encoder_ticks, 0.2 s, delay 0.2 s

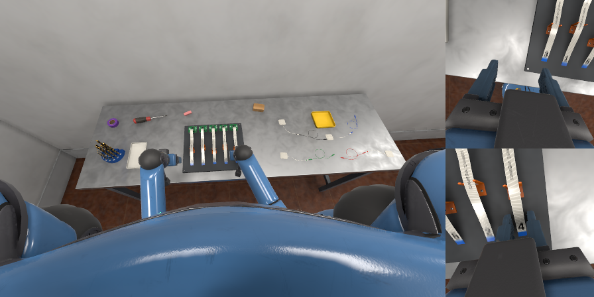R joints -21 -8 102 -8 -74 22, 448 -105 36, 36 0 -93, 1 -100 0, 25. L joints 1 -17 129 1 -91 -1, 398 220 141, 36 0 -93, 0 -100 0, 70. Torso joints 759. Camera 92 -4 864, 44 -3 -90, -6 -100 0
1808,1961,3205,1959,1203,2293,25,2063,1854,3514,2056,1017,2034,70,759

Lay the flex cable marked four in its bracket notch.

1807,1958,3229,1960,1181,2291,25,2063,1853,3514,2056,1017,2034,70,759
